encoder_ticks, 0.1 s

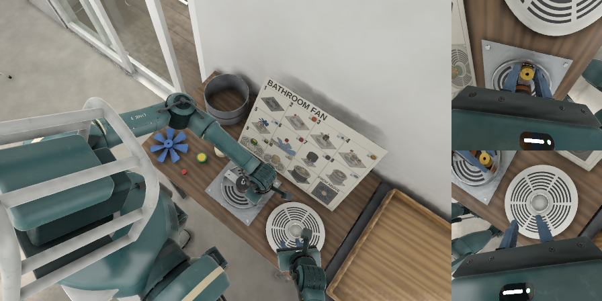R joints -14 87 -19 127 -107 38 -14, 333 -293 85, 28 37 -89, 79 -62 0, 37. L joints 68 -5 -98 76 -110 79 1, 383 -112 45, 0 -1 -100, -99 -12 0, 32. Torso joints 453. Base. Camera 155 -243 1051, 24 30 -92, 73 -68 -4
1883,3038,1829,3492,835,2486,1884,37,2827,1987,937,2909,799,2952,2063,32,453,0,0,2048

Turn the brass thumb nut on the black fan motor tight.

1883,3038,1829,3492,835,2486,1884,37,2804,1986,964,2902,775,2975,2364,32,452,0,0,2048
